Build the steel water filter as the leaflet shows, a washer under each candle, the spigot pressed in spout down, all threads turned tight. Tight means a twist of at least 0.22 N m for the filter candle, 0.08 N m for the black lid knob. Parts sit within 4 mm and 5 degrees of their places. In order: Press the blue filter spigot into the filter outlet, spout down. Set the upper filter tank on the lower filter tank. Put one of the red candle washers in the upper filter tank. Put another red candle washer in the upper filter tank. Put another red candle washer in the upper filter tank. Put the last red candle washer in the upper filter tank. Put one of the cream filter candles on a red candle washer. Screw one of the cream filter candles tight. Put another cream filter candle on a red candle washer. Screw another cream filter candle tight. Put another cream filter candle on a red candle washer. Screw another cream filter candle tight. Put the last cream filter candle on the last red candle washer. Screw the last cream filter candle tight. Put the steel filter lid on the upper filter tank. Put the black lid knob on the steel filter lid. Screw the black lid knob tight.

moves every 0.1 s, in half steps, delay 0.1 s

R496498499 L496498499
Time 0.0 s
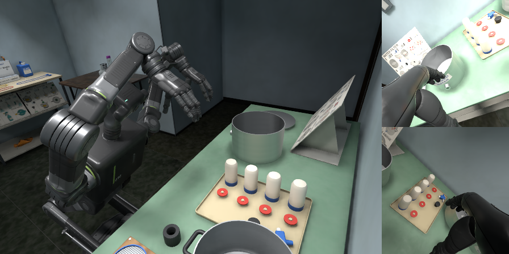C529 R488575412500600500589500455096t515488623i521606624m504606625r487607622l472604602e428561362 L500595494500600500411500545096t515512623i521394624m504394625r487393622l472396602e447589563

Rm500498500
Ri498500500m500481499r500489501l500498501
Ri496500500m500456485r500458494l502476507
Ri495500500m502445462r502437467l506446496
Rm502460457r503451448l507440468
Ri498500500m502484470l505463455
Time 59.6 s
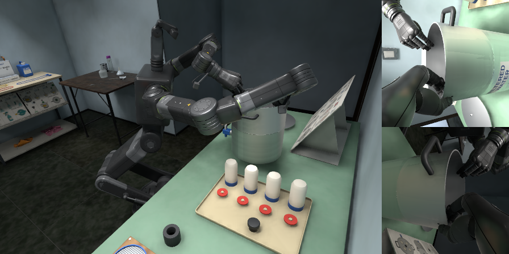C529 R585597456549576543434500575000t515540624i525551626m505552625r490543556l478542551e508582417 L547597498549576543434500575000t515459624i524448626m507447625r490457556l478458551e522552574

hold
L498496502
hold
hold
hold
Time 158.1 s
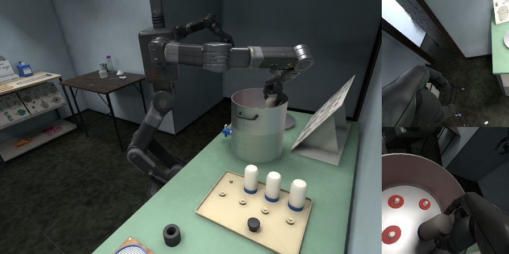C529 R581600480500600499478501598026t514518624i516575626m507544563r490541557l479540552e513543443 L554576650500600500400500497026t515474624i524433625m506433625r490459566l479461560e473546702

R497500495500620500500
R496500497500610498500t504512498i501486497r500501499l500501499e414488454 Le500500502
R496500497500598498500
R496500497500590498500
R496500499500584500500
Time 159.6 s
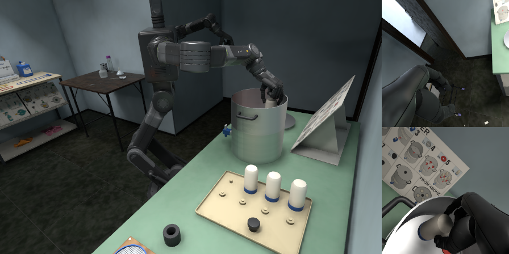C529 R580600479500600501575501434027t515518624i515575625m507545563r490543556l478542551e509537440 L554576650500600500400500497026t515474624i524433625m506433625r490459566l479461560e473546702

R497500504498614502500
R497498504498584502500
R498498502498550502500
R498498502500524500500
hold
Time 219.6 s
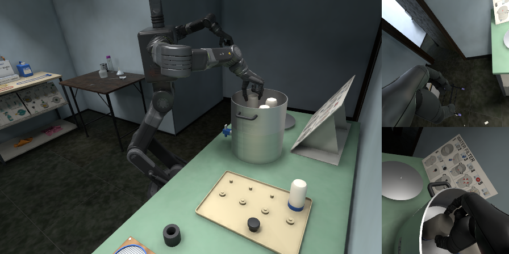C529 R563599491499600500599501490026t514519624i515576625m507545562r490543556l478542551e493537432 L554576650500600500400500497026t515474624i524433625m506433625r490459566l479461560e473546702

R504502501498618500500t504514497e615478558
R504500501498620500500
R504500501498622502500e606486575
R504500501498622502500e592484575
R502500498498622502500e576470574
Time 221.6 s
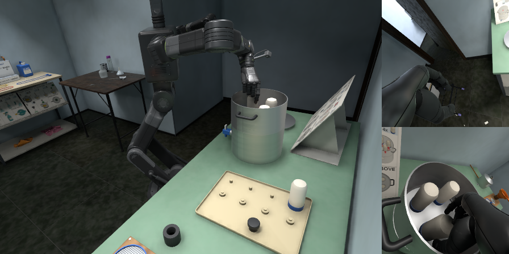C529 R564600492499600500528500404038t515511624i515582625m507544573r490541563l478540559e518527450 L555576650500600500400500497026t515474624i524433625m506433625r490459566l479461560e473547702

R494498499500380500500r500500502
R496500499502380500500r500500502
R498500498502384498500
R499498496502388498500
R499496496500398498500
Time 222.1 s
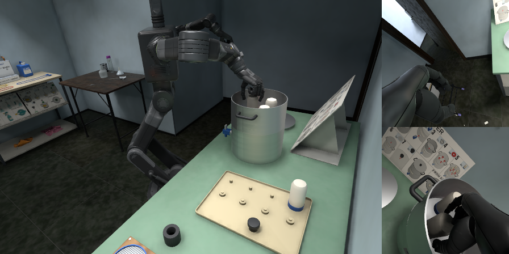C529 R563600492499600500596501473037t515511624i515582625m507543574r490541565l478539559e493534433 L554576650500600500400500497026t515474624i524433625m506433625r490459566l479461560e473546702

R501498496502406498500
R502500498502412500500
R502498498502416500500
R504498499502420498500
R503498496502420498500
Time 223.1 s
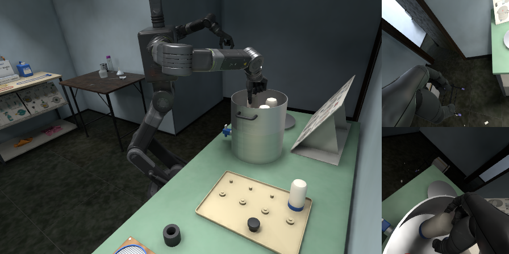C529 R563600491499600499532501595037t515511624i515582625m507543574r490541565l478539559e493537433 L554576650500600500400500497026t515474624i524433625m506433625r490459566l479461560e473546702

R502500502500386498500
R502500502500382500500
R500500502500378500500e594492561
R498498502500380500500
R498498500498380500500
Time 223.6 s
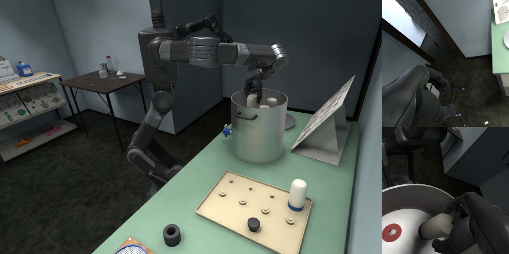C529 R563600491501600501438500578037t515511624i515582625m507543574r490541565l478539559e515535445 L554576650500600500400500497026t515474624i524433625m506433625r490459566l479461560e473546702

R498500500498380500500e564492560
R498500500498380500500
R496498497496396499500t500505500i499495500
R498498498496432499500e520490525
R498498498498466500500t500505500i500495500
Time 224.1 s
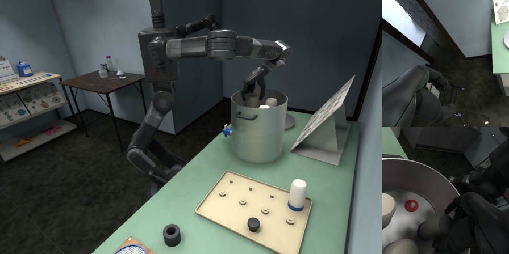C529 R563600492500600501400500495034t515513624i515580625m507543574r490541565l478539559e527534456 L554576650500600500400500497026t515474624i524433625m506433625r490459566l479461560e473546702

Rt500504500i500495500
Rt500503500i500495500
R498498498498500500500t500499500i501500500
Rt501504500i501496500m500500499
R498500498500502500500t501510499i501491499m500500497r500500498l501500498
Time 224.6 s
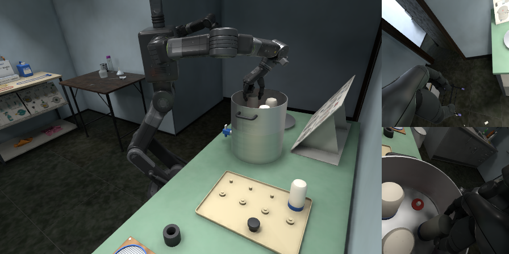C529 R563600492500600500401500485030t515515624i515576625m507543574r490541565l478539559e527533457 L554576650500600500400500497026t515474624i524433625m506433625r490459566l479461560e473546702

R498500498500538500500t501513498i501488498r500500497
R498500498500582500500m500500497l501500497e476506472
R498500498500610500500t501514498i501487498m500500497r500500497
R498498498500620498500t502514498m500500497r500500497l501500498
R498498498500622498500i501487498m500500497l500500498e433510437
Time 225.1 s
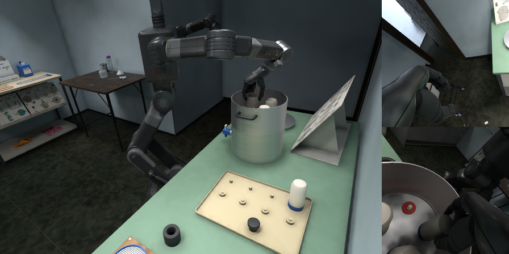C529 R563600492500600499408500540027t514517624i515575625m507543570r490541562l479540556e520535450 L554576650500600500400500497026t515474624i524433625m506433625r490459566l479461560e473547702

R498500498502624498500m500500497r500500497l500500498
R498500498502622500500e414504438
R498498498502622500500m500500497r500501497l500501498
R498500498500620500500
R498500498500618498500e402504455
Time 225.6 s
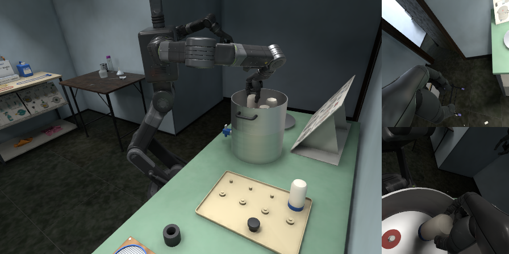C529 R563600492499600499489501599027t514518624i515575625m507543565r490541558l479540553e500537435 L554576650500600500400500497026t515474624i524433625m506433625r490459566l479461560e473547702

R498500498500608498500m500501498r499501499l500501499
R498500498500596498500
R498500498500588498500
R498500500500584500500
R496500499500580500500
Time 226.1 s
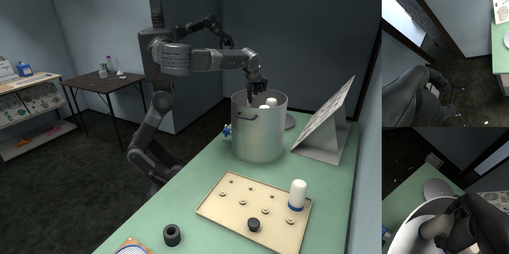C529 R563600491499600499568501574027t515518624i515576625m507544563r490542556l478541552e485538430 L554576650500600500400500497026t515474624i524433625m506433625r490459566l479461560e473546702

R498500500500578500500e490514497 Le500500498
R498500500498582500500
R498500500498586500500
R498500500498592500500
R498500500498602500500
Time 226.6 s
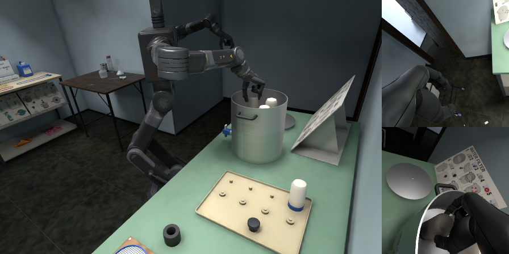C529 R563600491499600500599501512027t515519624i515576625m507544563r490542556l478541552e488539431 L554576650500600500400500497026t515474624i524433625m506433625r490459566l479461560e473546702

R498500500498610500500
R498500500498616500500
R498500500498620500500e615482566
R498500500498622502500
R498500500498622502500e596486573
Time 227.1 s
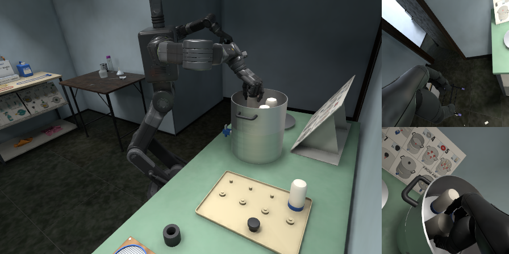C529 R563600491500600501566501425027t516518624i515576625m507544563r490542556l478541552e512536443 L554576650500600500400500497026t515474624i524433625m506433625r490459566l479461560e474547702

R498500500498622502500e582464575
R498500500498616502500t500509499i501488498m500501500r500501499e564442573
R498498498498580502500t500504500i500496500m500501500e537452550
R498498498500536500500t501500500i500501500m500499500r500499500
Rt500499500i500502500m500499500r500499500
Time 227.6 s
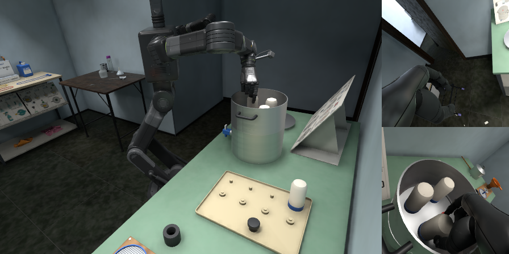C529 R563600491500600500486500401029t515517625i515576626m507545563r490543556l478541551e525527456 L555576650500600500400500497026t515474624i524433625m506433625r490459566l479461560e473547702

Rt500499500i500502500
R498498498500500500500t500498500i500502500
Rt500495500i500505500m500500501r500500501l500500501
Rt500494500m500499506r500499502
Rt500496500m500498507r500499505l501498505
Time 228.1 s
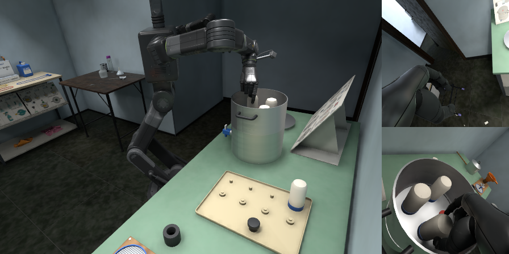C529 R563600491500600500484500401035t515513625i515581626m507544563r490541557l478541552e525527456 L554576650500600500400500497026t515474624i524433625m506433625r490459566l479461560e473547702

Rt500499500m500499507l500499504
R498500498500496500500m499501505l500499502
R500500498500458500500m499501504r500500502l500500502
R500500498500416500500r500500502
R498498498500388500500r500500502e445492447
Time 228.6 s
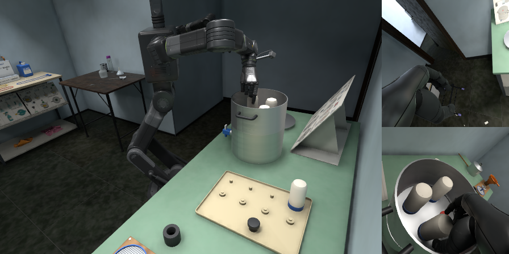C529 R563600491500600500502500400037t515511625i515582625m506543573r490540562l478540557e522527453 L554576650500600500400500497026t515474624i524433625m506433625r490459566l479461560e473547702

R496498497500380500500r500500502l501500502
R496498499502378500500r500500502
R498498500502380500500r500500502
R500498498502382498500l500499501
R500498498500386498500r500500501
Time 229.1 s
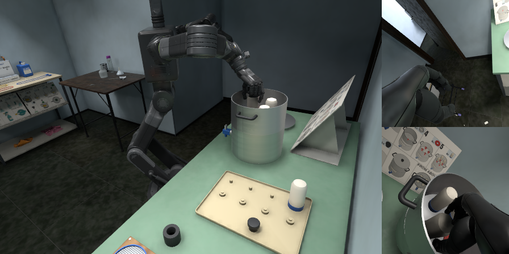C529 R563600491498600500587501450037t515511625i515582625m506543574r490540565l479540559e500531436 L554576650500600500400500497026t515474624i524433625m506433625r490459566l479461560e473546702

R500498498500394498500
R500498498502404498500
R500500500502412498500
R502498500502416498500
R504498499502420500500
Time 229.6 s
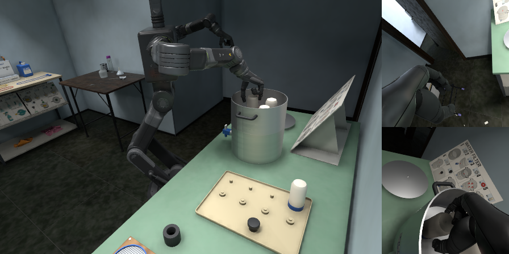C529 R562600491499600499594501533037t515511625i515583625m506543574r490540566l478539560e484538430 L554576650500600500400500497026t515474624i524433625m506433625r490459566l479461560e473546702

R504498499502424500500
R502498498502422500500
R502498500502420500500
R502498500502414500500
R502498502500404500500
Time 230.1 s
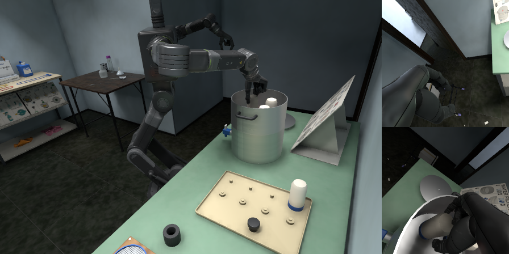C529 R563600491499600499552501585037t515511625i515582625m506543574r490540566l478539560e489538431 L554576650500600500400500497026t515474624i524433625m506433625r490459566l479461560e473546702

R502498502500392498500
R500498502502384500500
R500500502502380500500
R500500502500380500500e596492559
R500500502500380500500
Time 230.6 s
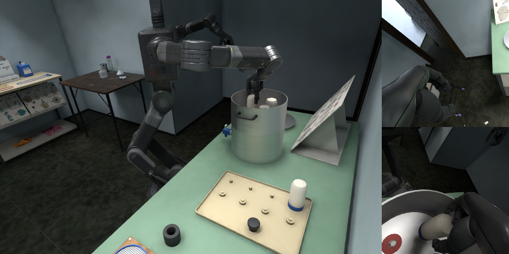C529 R563600491501600500461500592037t515511625i515583625m506543574r490540566l478539560e510537441 L554576650500600500400500497026t515474624i524433625m506433625r490459566l479461560e473546702

R498498502498380500500
R498498500498380500500e571494564
R498498498498380500500
R498498498498386500500t499502500i500497500e541486547
R498498498496418499500t499505500i500495500
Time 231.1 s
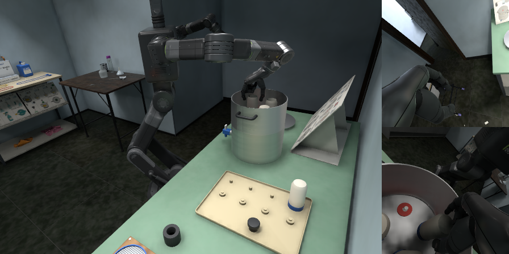C529 R563600492500600502401500515037t515511625i515582625m506543574r490540566l478539560e525535455 L554576650500600500400500497026t515474624i524433625m506433625r490459566l479461560e473546702

R498498498496456499500t500504500i500495500
R498498498498484500500t500504500i500495500
Rt500504500i500495500
R498500498t500504500i500494500
Rt501500500i500498500
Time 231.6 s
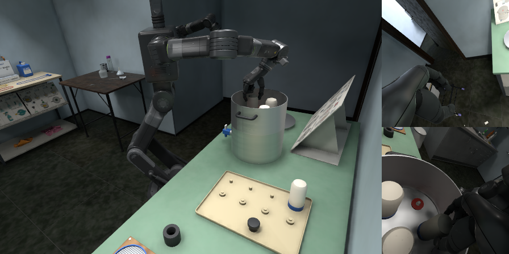C529 R563600492500600501401500485029t515516625i515576626m506543574r490540566l478539560e527535457 L554576650500600500400500497026t515474624i524433625m506433625r490459566l479461560e473546702

Rt501505499i501494499r500500499l501500499
Rt501510498i501489498m501500497r500500497l501500497
Rt501513498i502487497
R499500496m500500497r500500497l501500497
Rt501513498i502486497m500500497r500500497l501501497
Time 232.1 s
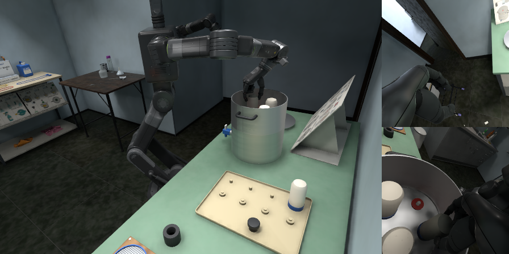C529 R563600492500600500401500485027t515517624i515574625m507543571r490540563l479539557e527535457 L554576650500600500400500497026t515474624i524433625m506433625r490459566l479461560e473546702

Ri501486498m500500497
Rm500500497r500500497l500500498
Rm500500497l500500498
Rt502514498m500500497r500501497l500500498
R499500496500524500500
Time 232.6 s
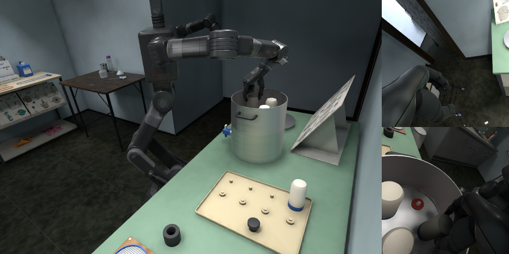C529 R563600492500600500401500486027t514517624i514574625m506543566r490540559l479540553e527535457 L554576650500600500400500497026t515474624i524433625m506433625r490459566l479461560e473546702

R498500498500568500500m500501498l500501499e479504477
R500500498500604500500
R501500496500620500500m500501498r500501499l500501499e451504450
R499500496500622500500
R499500496500624498500
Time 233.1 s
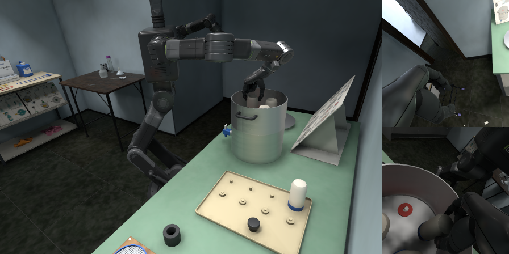C529 R563600492500600499415500552027t513517624i514574625m506544563r490541557l478541552e519536448 L554576650500600500400500497026t515474624i524433625m506433625r490459566l479461560e473547702

R499500496500624498500m500501500r499501499l500501499e413506434
R499500494502624498500
R499500494502622500500
R499500494502620500500
R499500496500612498500t503512498r500501500e412504464
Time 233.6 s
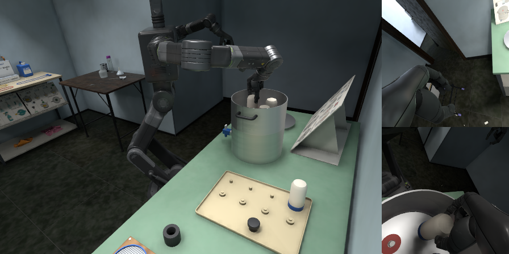C529 R564600491500600499503501600027t514518624i514575626m506545563r490542556l478542551e496538434 L554576650500600500400500497026t515474624i524433625m506433625r490459566l479461560e473546702

R496500497500600498500
R496500497500590498500
R496500497500584500500
R496500497500582500500
R496500497500582500500
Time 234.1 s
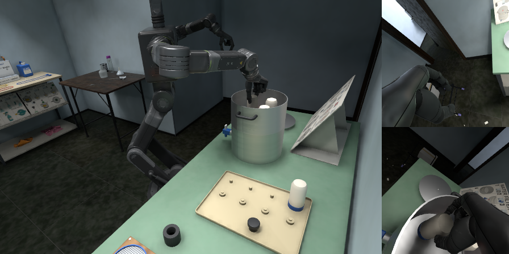C529 R563600491500600499574501567027t515519624i514576626m506545563r490543556l478542551e484540429 L554576650500600500400500497026t515474624i524433625m506433625r490459566l479461560e473546702

R496502499500584500500
R496502499500588500500
R498500500500590500500
R498500500500598500500
R498500500500608500500
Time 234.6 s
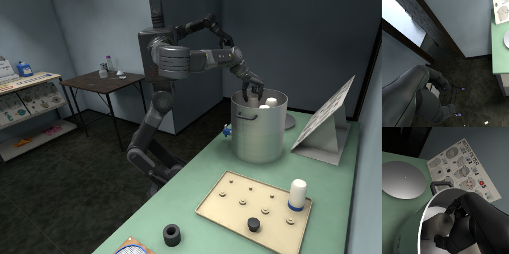C529 R563600491499600500600501499027t516519624i515576626m506545563r490543556l478542551e490538431 L554576650500600500400500497026t515474624i524433625m506433625r490459566l479461560e473546702

R498500500498616500500t500511498
R498500500498620502500
R498500500500620502500e607488567
R498500500500622502500
R498500500498622502500e585478576
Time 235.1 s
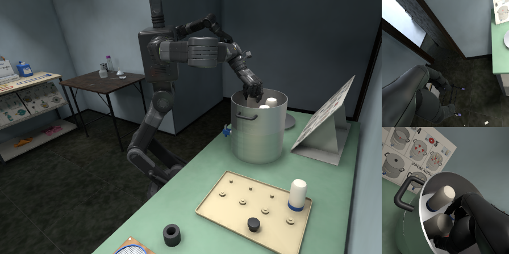C529 R563600491500600501553501415028t516517624i515574625m506545563r490543556l478542551e516536445 L554576650500600500400500497026t515474624i524433625m506433625r490459566l479461560e473546702

R498500500498618502500t500512499i502488498e568452573
R498498500498588500500t500505499i501495499e542454553
R500498498500544500500t501500500i500501500
Rt501499500i499501500
R498500498t501499500i499501500
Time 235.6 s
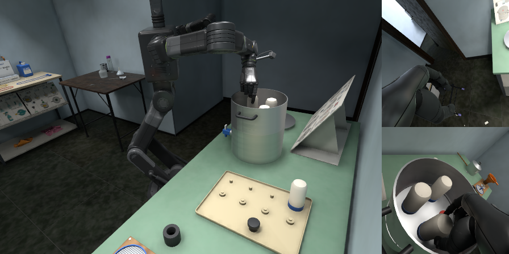C529 R563601491500600500484500401030t514516624i515575625m506545563r490543556l478542551e525529456 L554576650500600500400500497026t515474624i524433625m506433625r490459566l479461560e473546702

Rt501498500i500502500
Rt501497500i500504500
Rt501494500i501507500m500499505r500498503l500498504
Rt500497500i500505500m500498507r500499503l500499503
Rm500498507r500498506l501498505
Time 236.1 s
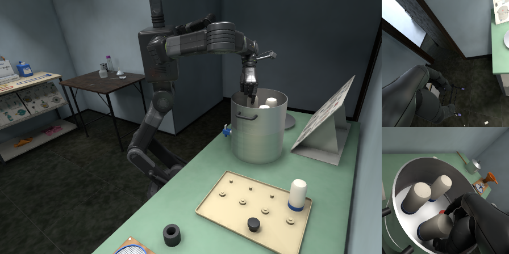C529 R563601491500600500484500401037t515511624i515581626m506544566r490542558l478541553e525529456 L554576650500600500400500497026t515474624i524433625m506433625r490459566l479461560e473546702

R498498498500498500500m500500506l501499503
R498498498500468500500m500500504r500500502e488492488
R500498498500424498500m500500503r500500502l500500502
R500498498500392498500r500500502e449490452
R498498498500382500500l500500502
